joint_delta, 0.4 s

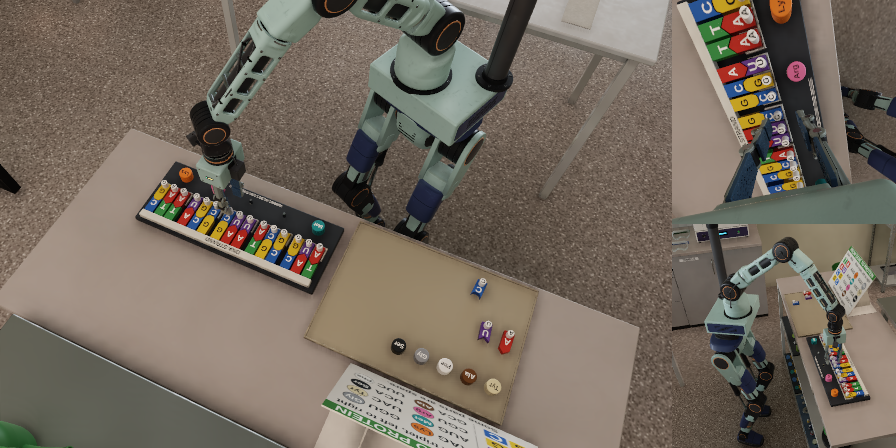R joints 7 46 -11 96 12 39 46, 539 -132 86, 0 0 -100, -94 -35 0, 44. Torso joints 414. Base. Camera 857 513 1188, -36 -33 -87, -71 71 2

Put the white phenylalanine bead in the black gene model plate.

R382473497560509472600500 B500500500
